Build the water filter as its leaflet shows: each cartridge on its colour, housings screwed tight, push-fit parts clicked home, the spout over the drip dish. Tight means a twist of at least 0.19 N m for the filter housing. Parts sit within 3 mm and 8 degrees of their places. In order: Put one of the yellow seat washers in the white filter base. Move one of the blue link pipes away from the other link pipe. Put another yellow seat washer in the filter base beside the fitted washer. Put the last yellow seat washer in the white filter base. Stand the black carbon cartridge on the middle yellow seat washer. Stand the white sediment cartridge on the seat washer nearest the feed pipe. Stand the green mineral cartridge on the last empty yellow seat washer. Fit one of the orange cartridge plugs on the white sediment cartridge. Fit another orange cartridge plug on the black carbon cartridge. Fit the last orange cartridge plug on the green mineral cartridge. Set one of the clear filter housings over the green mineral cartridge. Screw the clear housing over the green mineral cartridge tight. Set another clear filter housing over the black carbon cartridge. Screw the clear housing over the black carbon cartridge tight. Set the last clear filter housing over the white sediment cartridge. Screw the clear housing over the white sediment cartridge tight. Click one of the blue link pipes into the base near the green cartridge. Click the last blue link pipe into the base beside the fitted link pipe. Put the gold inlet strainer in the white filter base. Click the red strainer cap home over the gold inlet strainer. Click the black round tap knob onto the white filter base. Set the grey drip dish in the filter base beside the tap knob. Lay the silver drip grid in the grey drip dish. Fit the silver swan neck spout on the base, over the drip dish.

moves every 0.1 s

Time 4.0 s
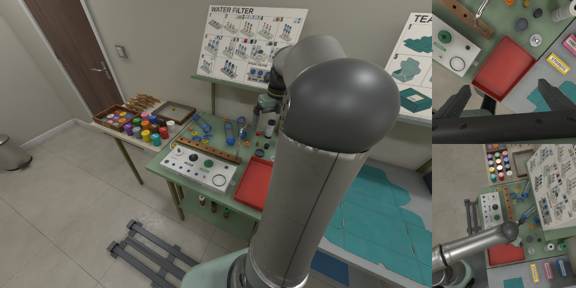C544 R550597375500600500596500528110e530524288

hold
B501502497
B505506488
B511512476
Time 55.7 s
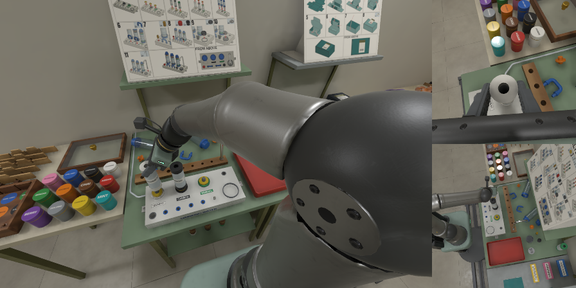C544 R443606330436577494489500599042e524522265

hold
hold
hold
hold
R500505500
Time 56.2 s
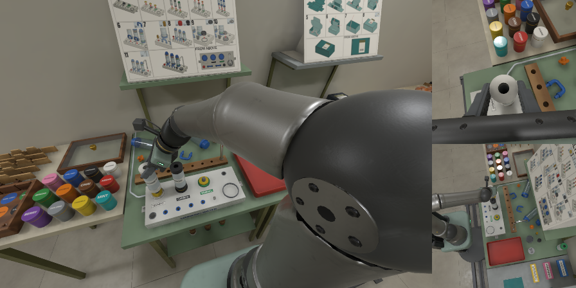C544 R443607330436577493489500599042e524522265

R500509500500500501500
R500511500
R500511501
R500510500
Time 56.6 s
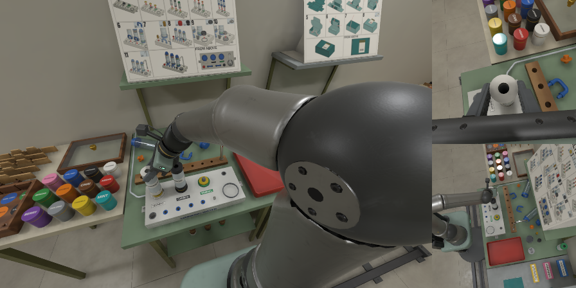C544 R443611330436576493489500599042e524522268

R501508500
R500504500
R500501500
hold
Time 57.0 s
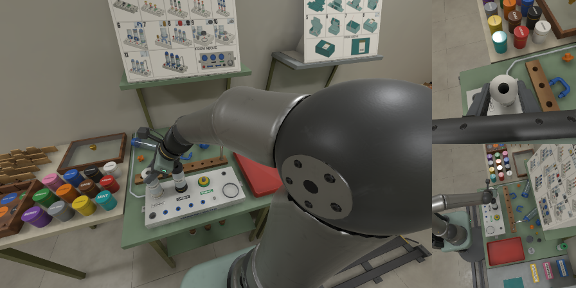C544 R443613330436576493489500599042e524522270

hold
R500500500500500500510
R500500500500500500509
hold
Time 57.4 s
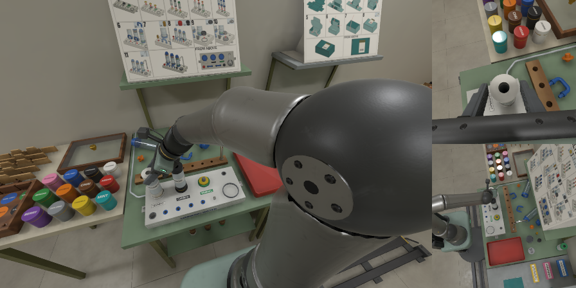C544 R443613330436576493489500599051e524522269

hold
hold
hold
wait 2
R502493500
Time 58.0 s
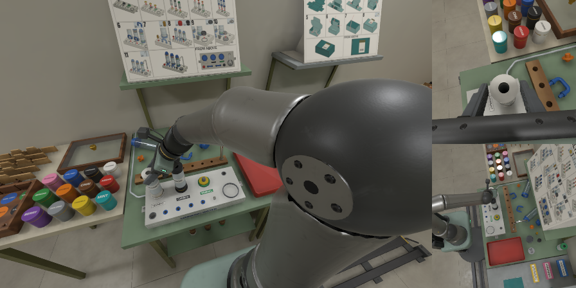C544 R444613330436576493489500599051e524522269

R506484502
R514474506500501500500
R521468513500503500500
R529473525501507499500
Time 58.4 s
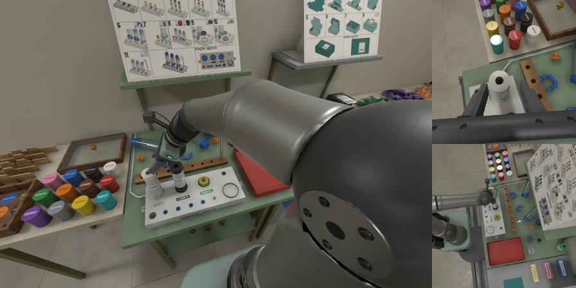C544 R451601335436576495492500600051e525522263

R536484537501511499500
R538495545501513500500
R537503548501514500503
R537505549502515499500
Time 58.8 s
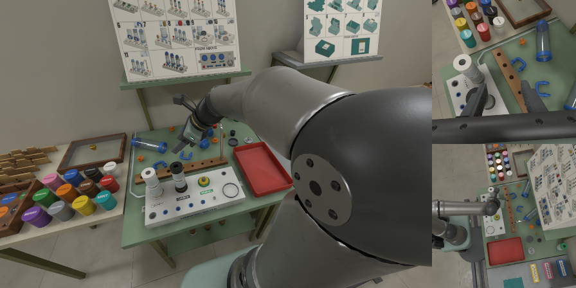C544 R467599354437577510513498599054e526522266

R538502549502515499500
R538499549502515500500
R538496549502515502500
R537493548502515502500
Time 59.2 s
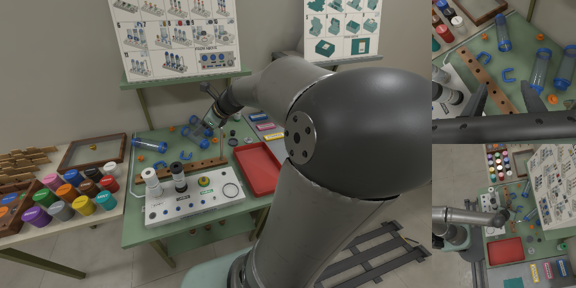C544 R484598376440576526535496594054e528522276

R537490548502514502500
R537489548503514502500
R538489547503515502500
R538492548503515503500
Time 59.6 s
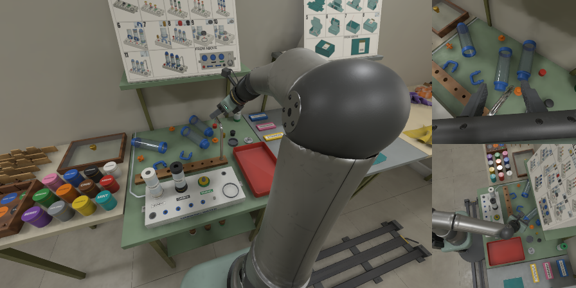C544 R501594398445573541555494583054e531524286

R538495548503515503503
R538501548503515503500
R536508547503514504500e515511531
R536516547503514505500
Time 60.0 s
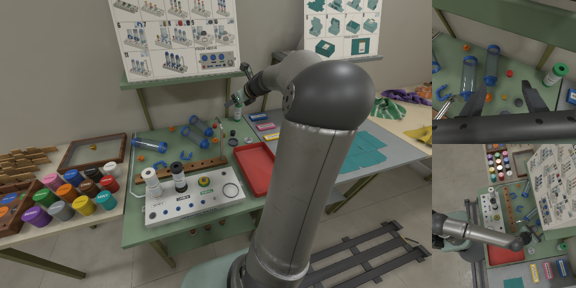C544 R518596419451568555572495569057e535528299

R536521545504514505500
R534524543504514505500
R533526543504513506500
R528528544504512505500
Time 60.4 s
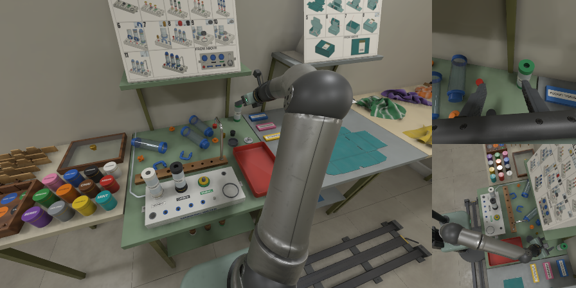C544 R533606439459561568585499553057e543536314

R522529544504511504500
R508526537502507503500
R498522528501504501500
R495512515
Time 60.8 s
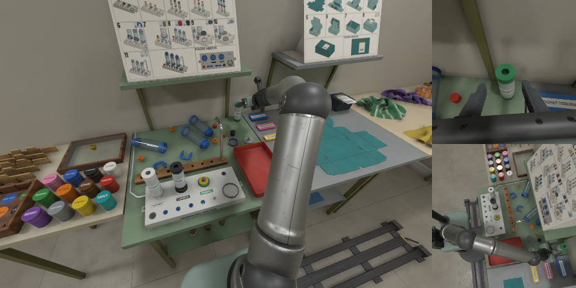C544 R536617453463558573589500545057e547547327

R498503505
R500499500
hold
R499501501
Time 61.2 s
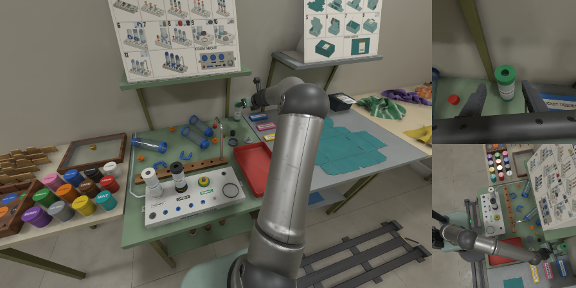C544 R536617454464558573589500545057e547548328

R496506510
R493513519
R491516521
R492513518
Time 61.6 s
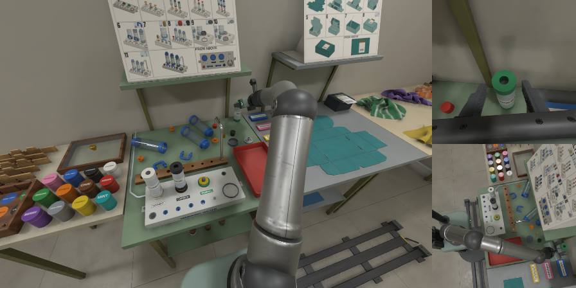C544 R533623461463558573589500545057e546553334

R494509513
R496506508
R498503504
hold
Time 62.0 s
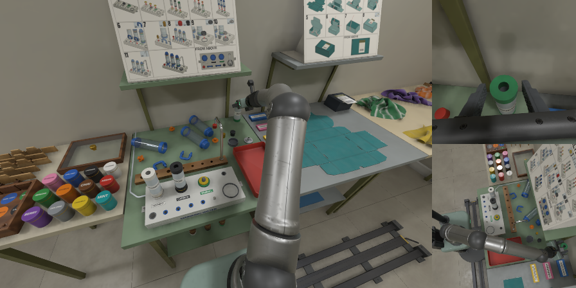C544 R531625465463558573589500545057e545557338

hold
R500500500500500500480
hold
hold
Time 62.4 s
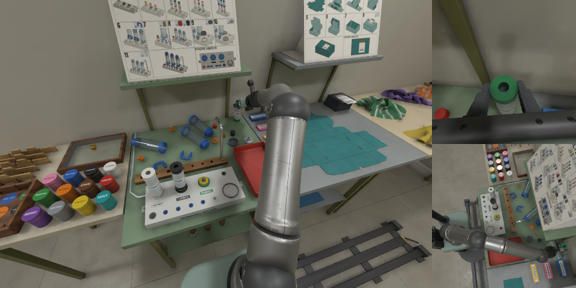C544 R531625465464558573589500545041e545558338

hold
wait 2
R500491498
R501482494500498500500
R504478478499493499500
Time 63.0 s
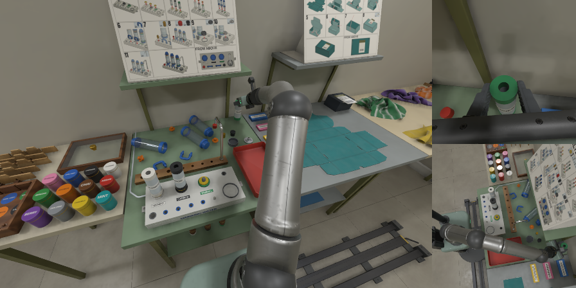C544 R532620462462558572588500547041e544556336

R508481462498489498500
R511486449498486498500e510474470
R511493442497483497500
R510495439496482497500
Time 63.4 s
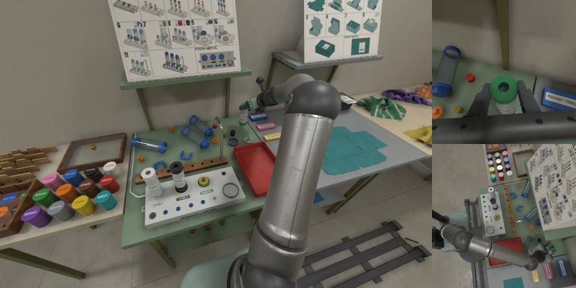C544 R536615439450562560576498565041e548545324

R507495438496482497500
R502495438497482497500
R497494437498481498500
R490494438498481500500
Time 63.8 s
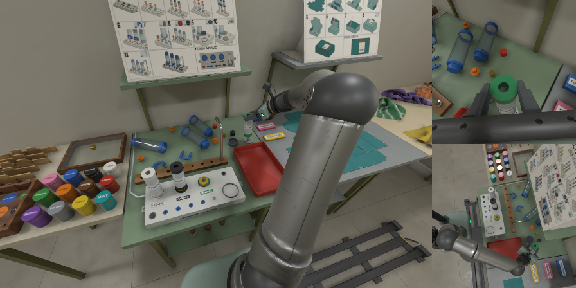C544 R537612412438566542555498583041e550536310

R484494439498481500500
R480494440499481500500
R477493440499481501500
R474494442499481501500
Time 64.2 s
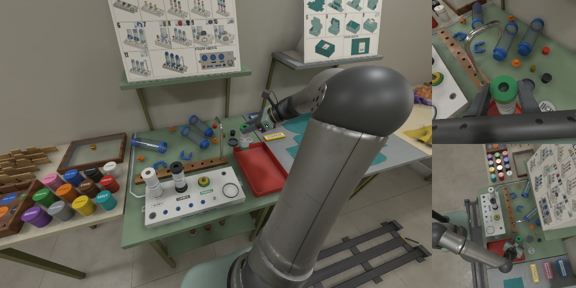C544 R528610386429566523531500595041e546529298

R470494445499481501500
R465493448499481502500
R460493451500481503500
R456493455500482504500
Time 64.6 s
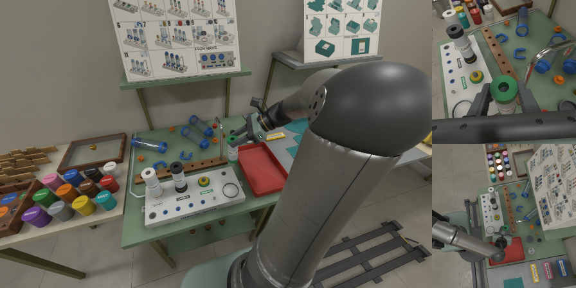C544 R512607363423564502503501600041e539525287

R453493458500482505500
R452494461500482505500
R453495464500483504500
R463499471500486503500
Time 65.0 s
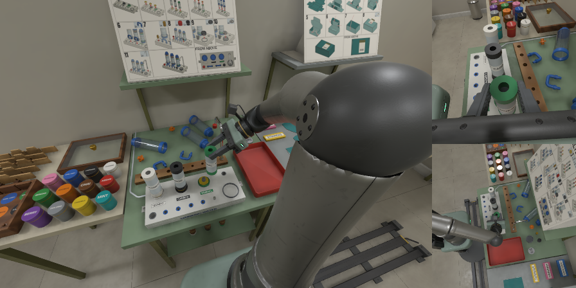C544 R491605347421559482477500597041e533523281

R474505479500490503500
R487504489
R496501497
hold
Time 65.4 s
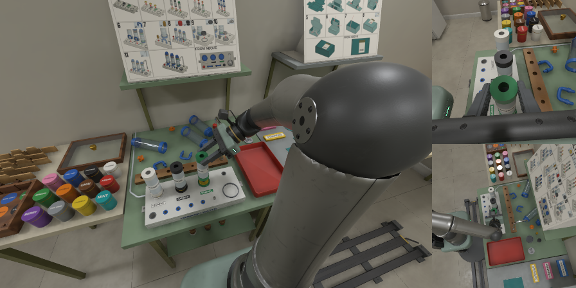C544 R486606343421557477472500596041e531523280

hold
R500500500
R500501500
R500505500
R500509500
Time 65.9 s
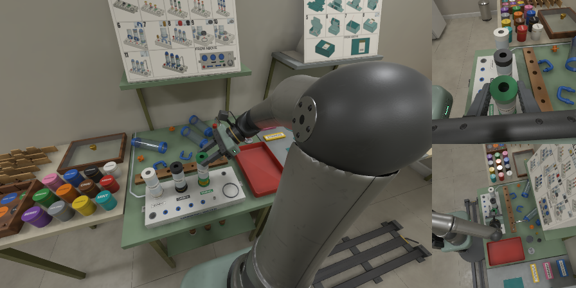C544 R486608343421557477472499596041e532523281

R500510500
R500510500
R500509500
R500508500
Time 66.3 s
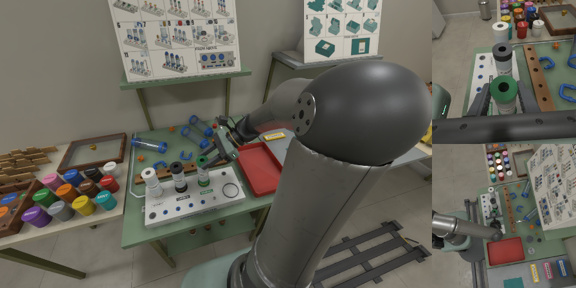C544 R486612343421557477472500596041e533524284

hold
hold
R500500500
hold
R500500500500500500510
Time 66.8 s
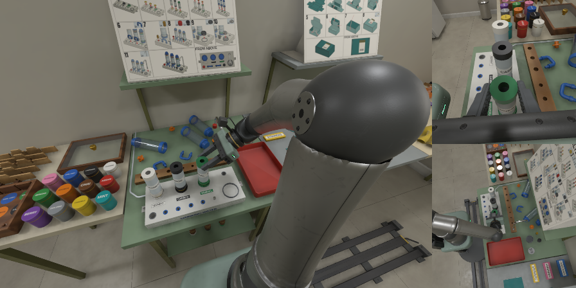C544 R486613343421557477472500596041e533524284

R500500500500500500509
hold
hold
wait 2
R503493501
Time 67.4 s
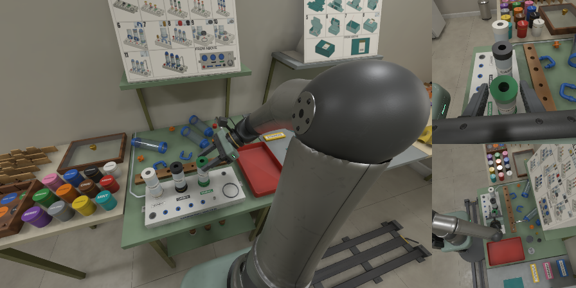C544 R486612343421557477472500596050e533524284

R508485503500500499500
R514475508502499496500
R518470514504499492496
R515483521507499484500
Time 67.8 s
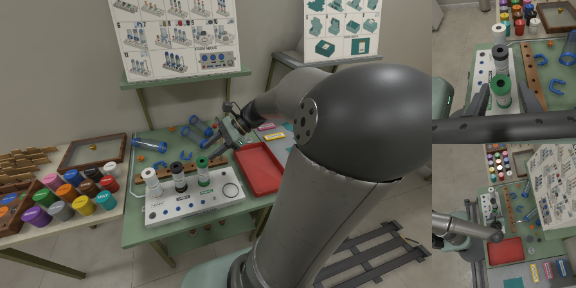C544 R493602348428566479471498596046e531523279

R509500527511499476500
R504512529512498472500
R502518530513498471494
R502522534513498472500
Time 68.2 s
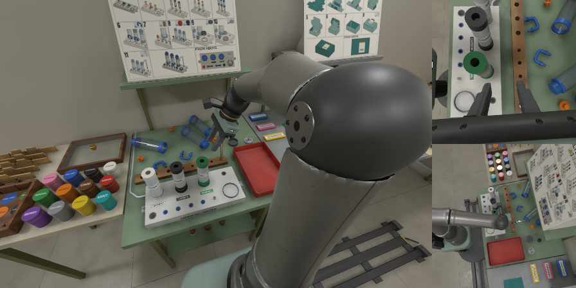C544 R495607361462592492466494594040e529523280

R501523537513498472500
R500526542512498471500
R498527547511498471495
R497529551510498472500
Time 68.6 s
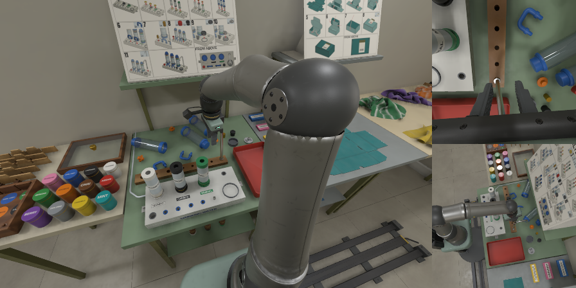C544 R495618380504600509460494591035e527526295

R497530553510498473500
R497530553509498474500
R496528550508498476496
R496524543506498479500
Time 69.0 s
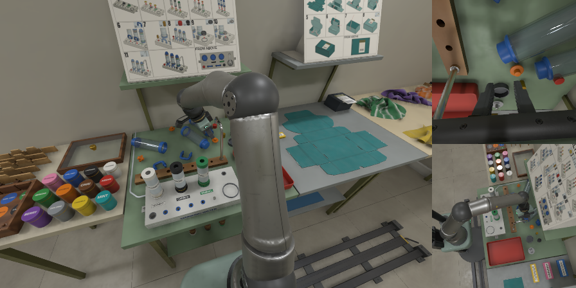C544 R493630403539590521456498590031e516539318

R498519533505499484500
R499511518503499491500
R500504505
hold
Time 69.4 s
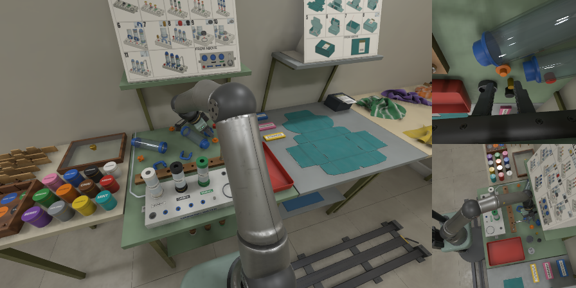C544 R493634409549584524455500589031e508546326

hold
hold
hold
R506511503
R512521506
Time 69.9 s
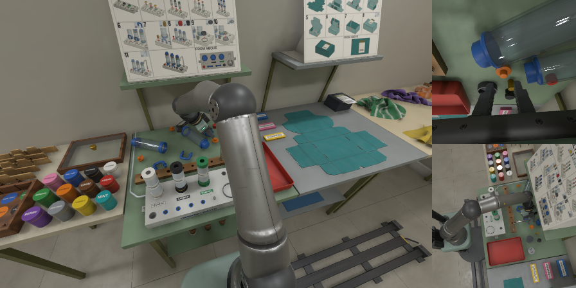C544 R495637410549584525455500589031e509547327

R514524507
R512520505
R508514504
R505509503
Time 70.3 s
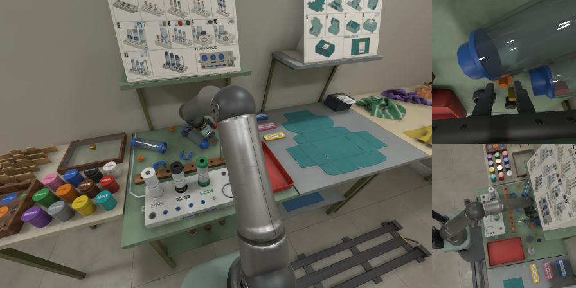C544 R499645412549584524455500589031e509550330

R503504501
hold
hold
R499500500500500500475
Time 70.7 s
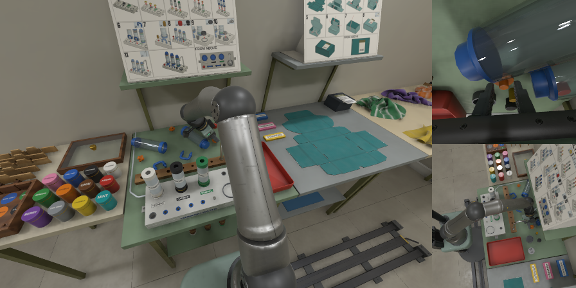C544 R500646413549584524455500589031e510550331

hold
hold
hold
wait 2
R500491499
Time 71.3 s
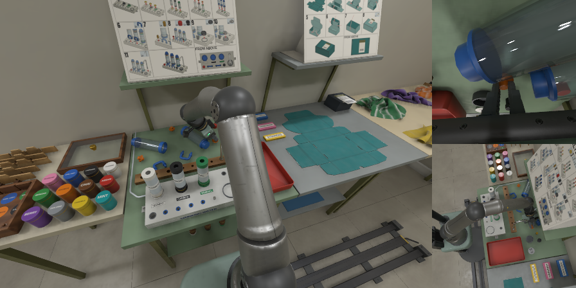C544 R500646413549584524455500589012e509550331

R498480497
R492469488500499500500
R485462479500497500500
R479460469500496500500
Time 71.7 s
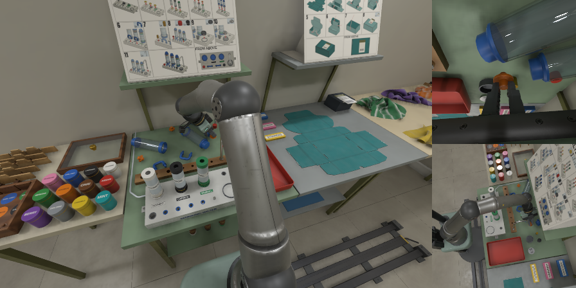C544 R496633407548584526453500588012e510544323

R476462464500495500500
R474465461499494500500
R473467459499495500500
R472469458499495500500
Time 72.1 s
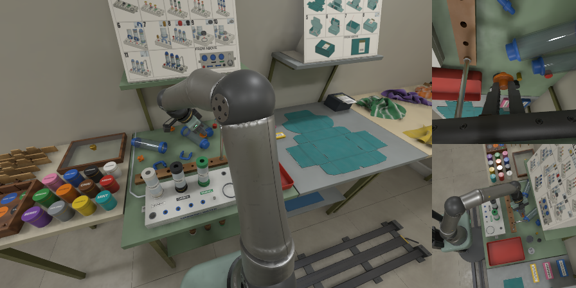C544 R485617390545584530445500584012e511534308

R471471457500495500500
R470475456500495500500
R469478455499495500500
R469480454499494500500
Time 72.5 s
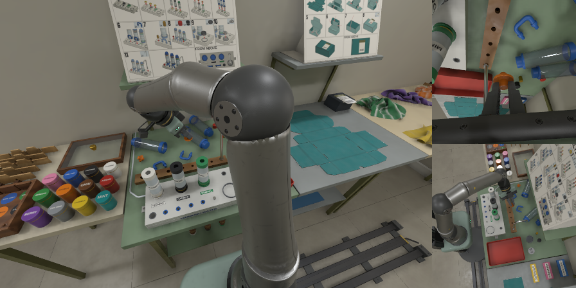C544 R472605371543584533439500579012e511528294

R468482453500494500500
R468486453500495500500
R468491452500495500500
R468496452500495499500
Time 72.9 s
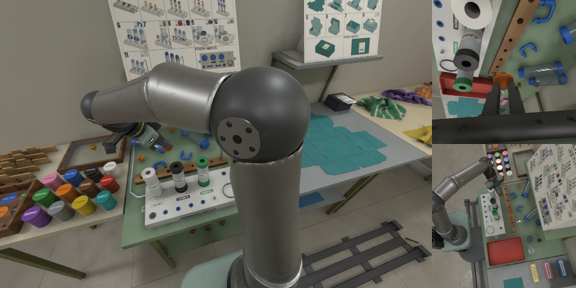C544 R457599349540584537432500573012e511526285

R468501454500495499500
R474507463499496500500
R482510474499497500500
R491507487
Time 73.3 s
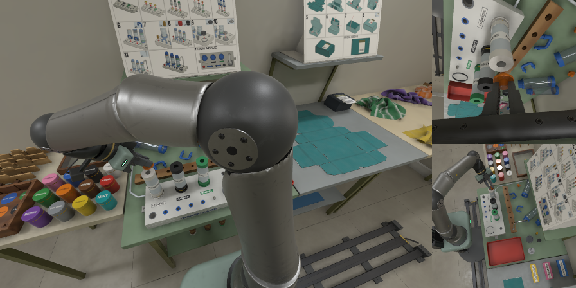C544 R446601332538584539427500569012e507526284

hold
hold
hold
hold
hold
